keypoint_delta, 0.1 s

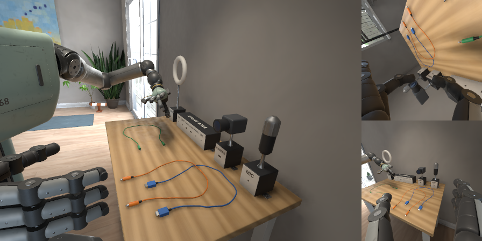R -144 152 195, 64 7 77, 77 -4 -63, 126, tips 0 -75 145, 23 74 147, 0 74 147, -23 74 147. L -54 256 756, 32 53 -78, 31 72 62, 31, tips 0 29 129, 23 -102 129, 0 -20 131, -23 -102 129. Base. Camera 426, 2 35 93, 100 -6 0

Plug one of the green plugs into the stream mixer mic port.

R500500500500500500500500500 L498514507502500505485526511t500493500i500501501m500501500r500501501 B500500500
